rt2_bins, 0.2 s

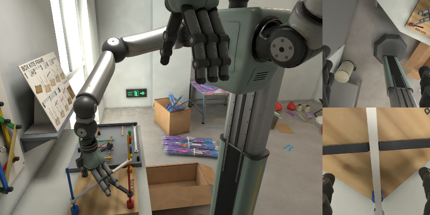R 573 -104 97, -4 2 -100, -45 89 3, 126, tips 0 -74 145, 23 101 130, 0 73 147, -23 102 130. L 441 260 603, 0 0 -100, 0 -100 0, 126, tips 0 76 145, 23 -74 147, 0 -74 147, -23 -74 147. Base. Camera 658 570 670, -44 -81 -38, -88 47 2

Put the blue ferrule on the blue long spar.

0 127 127 151 129 127 132 26 128 134 128 128 128 128 128 122 129 128 128 128 128 128 128 128 128 128 0 128 128 128 128 128 128 128 128 128 128 128 128 128 128 128
